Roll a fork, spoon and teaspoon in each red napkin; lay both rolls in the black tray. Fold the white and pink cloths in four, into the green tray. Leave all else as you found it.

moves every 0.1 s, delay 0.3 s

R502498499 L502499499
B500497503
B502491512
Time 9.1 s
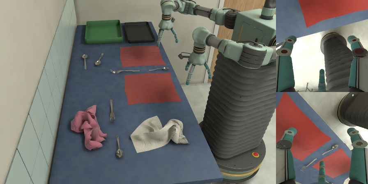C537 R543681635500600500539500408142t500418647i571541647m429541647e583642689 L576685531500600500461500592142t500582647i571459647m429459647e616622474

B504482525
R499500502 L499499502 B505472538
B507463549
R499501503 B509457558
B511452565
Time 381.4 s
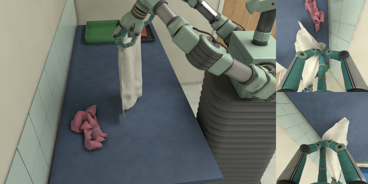C537 R497612536451586517533536412000t500496646i508504646m493507646e561585582 L478611481451586516421464451002t500510644i507496643m493495643e551592425

R492502514 L493502511
R494501511501499502500 L495501507501500503500
R496500508 L497500504501500502500
R498500505 L498500502
hold
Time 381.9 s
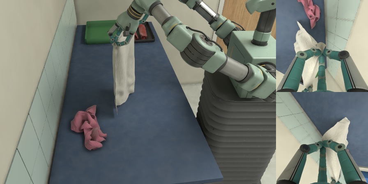C537 R490614546446583517533539414000t500496646i508504646m493507646e561589589 L472614490446583517424461449002t500509644i507495643m493495643e549594433

R501499501
L501498497
hold
hold
hold
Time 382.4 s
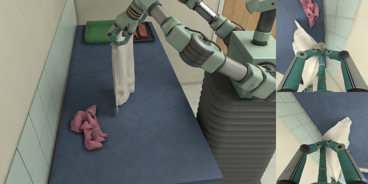C537 R489614548445582517533540414000t500496646i508504646m493507646e561590590 L471614492445582517424460448002t500509644i507495643m492495643e548595435

hold
hold
hold
hold
hold
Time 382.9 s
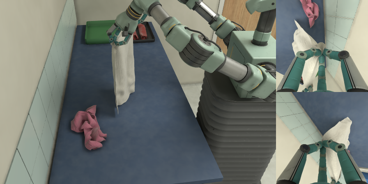C537 R488614548445582517533540414000t500496646i508504646m493507646e561590590 L471614492445582517424460448002t500509644i507495643m492495643e548595435

hold
R507504497 L507504496
R511510495500500499500 L511510495499500498500
R515515494499500498500 L515515494e496510487
R516516493499500497500 L516516494499500497500e496511488
R517516493499500497500 L517517493499499497500e497511486
R518516493499500496500 L519516494499500496500
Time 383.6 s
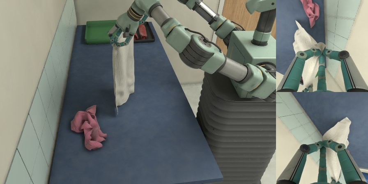C537 R490616547446582517533540414000t500496646i508504646m493507646e561591591 L473616491446582517424461448002t500509644i507495643m493495643e548596433

R520516493499500496500 L521516493499500496500
R522517493499500496500 L523517493499500496500
R524517492499500496500 L524517492499500496500
R525518491499500495500 L525518492498500496500
R527518491499500495500 L526518492498500495500
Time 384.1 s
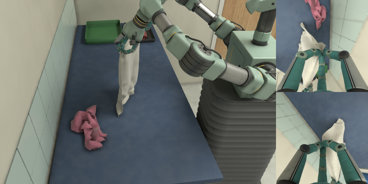C537 R498625544450585515535536414000t500496646i508503646m493507646e560595594 L481625489450585516422464449002t500509644i507495643m493495643e547600424

R528519491499500495500 L528519491498500495500
R529520491498500495500 L529521491499500494500
R529522491498500494500 L530522490499500494500
R529523491498500493500 L529523491498500494500
R529524491498500493500 L529524491498500494500
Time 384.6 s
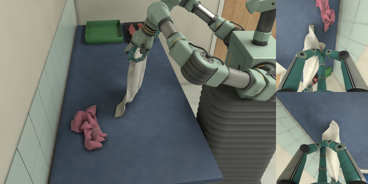C537 R509633541456589514537532413000t500496646i508503646m493507646e560597596 L491633486455589513420467450002t500509644i507495643m493495643e548602418

R529524491498500493500 L529525491498500493500
R529525491498500493500 L529525491498500493500
R529524491498500494500 L529524491498500493500
R529524491498500494500 L528524491498500493500
R528524492498499494500 L528524492498500494500
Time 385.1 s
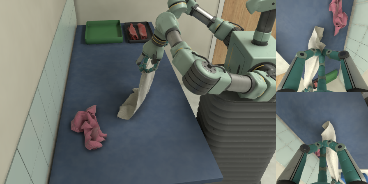C537 R522645537464593511540526412000t500496646i508503646m493507646e557603597 L505645481464593511417474450002t500509644i507495643m493495643e548607411

R526523492498499494500 L527523492498500494500
R525522492499500494500 L525522492498500494500
R524521493499500494500 L523522493499500495500
R522521493499500495500 L522521493499500496500
R521520494498500496500 L521520494499500496500
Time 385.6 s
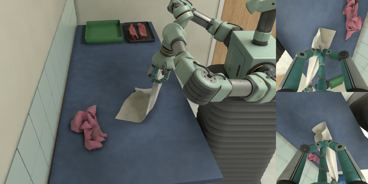C537 R534657533473596508542519411000t500496646i508503646m493507646e554611597 L517656477473596508415480451002t500509644i507495643m493495643e549612406

R520519494498500496500e492523496 L520518494499500496500
R519517495499500496500 L519517494499500496500
R518516495499500496500 L517516495499500496500
R517515495499500496500 L517515495499500496500
R516515495499500496500 L516515495498500496500
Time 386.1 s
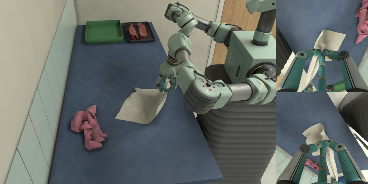C537 R545667529481598506544514411000t500496646i508503646m493507646e549621594 L528667474481598506414486451002t500509644i507495643m493495643e549620401

R515514496499500497500 L515513496
R511509497 L511509497499500498500
hold
hold
hold
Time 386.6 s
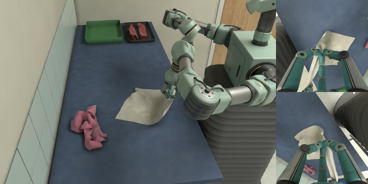C537 R552675527486599504544510411000t500496646i508503646m493507646e546628592 L535675472486599504413490451002t500509644i507495643m493495643e549624400

hold
hold
R500499500 L500499500
hold
R500499499 L500499499
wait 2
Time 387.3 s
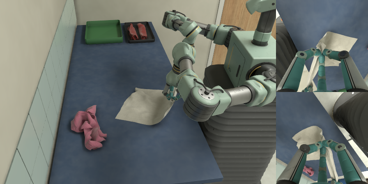C537 R553675527487599504544510411000t500496646i508503646m493507646e546628591 L536675471487599504413490451002t500509644i507495643m493495643e549624400

hold
R505495497 L503495497500501500500
R509492494500501500500 L506491494500502500500
R512488490500502500500 L508487491500503500500
R514486487500503500500 L509486489500503500500
R515484486500504500500 L509484488500503500500
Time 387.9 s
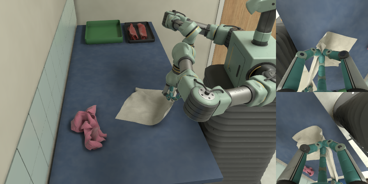C537 R553675526487599504544510411000t500496646i508503646m493507646e546628591 L536675471487599504413491452002t500509644i507495643m493495643e549624399

R515482487500504499500 L508482489500504500500
R514481489500503499500 L507480491
R512480491500503500500 L506481493500503500500
R510482493 L505482495
R509484495500502500500 L504485497500502500500
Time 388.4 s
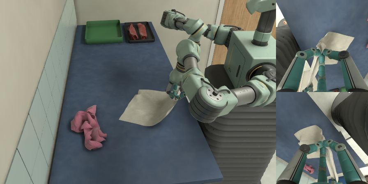C537 R559669521487599505540510409000t500496646i508503646m493507646e543624582 L539669466487599505411491456002t500509644i507495643m493495643e553620395

R506490497 L503489498
R503495499
hold
hold
hold
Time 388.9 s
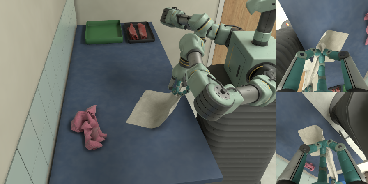C537 R563662517487599505537510407000t500496646i508503646m493507646e542619576 L541662464487599506409491459002t500509644i507495643m493495643e555616392

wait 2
R498503501 L498503501
R494507502500500499500 L495507502499500499500
R492510502499500498500 L492511502
R491511503 L490511503499500499500
R489511503499500499500 L489512503499500499500
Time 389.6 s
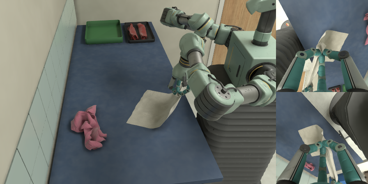C537 R562662517487599505537510407000t500496646i508503646m493507646e542620577 L540662464487599505409491459002t500509644i507495643m493495643e555616393

R488512504499500499500 L489511504499500498500
R486512504499500498500 L487512504
R484512505499500498500 L484512505500500498500
R482512506499500498500 L481512506499500498500
R480512508499500498500 L479512507499500498500
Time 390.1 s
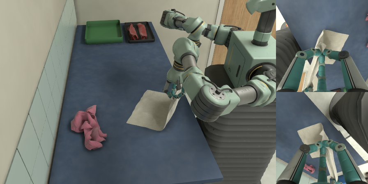C537 R557668518490599504537508407000t500496646i508503646m493507646e543624581 L536668465490599504409492459002t500509644i507495643m493495643e553619394

R477513508499500498500 L478513508499500498500
R476513509499500498500 L476513508499500498500
R476515509499500498500 L475514509499500498500
R476516509499500498500 L475515508499500498500
R475517508499500498500 L476517508499500498500
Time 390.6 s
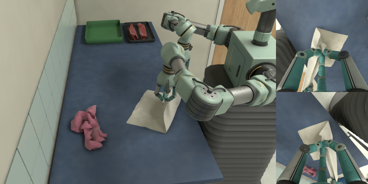C537 R548674521493600503537505407000t500496646i508503646m493507646e545629587 L527674467494600503409495459002t500509644i507495643m493495643e550622399

R476517508499500497500 L476517508499500498500
R477518508 L477517508
R478518508499500498500 L478518508499500499500
R480518507 L480518507499500499500
R483518506 L483519506
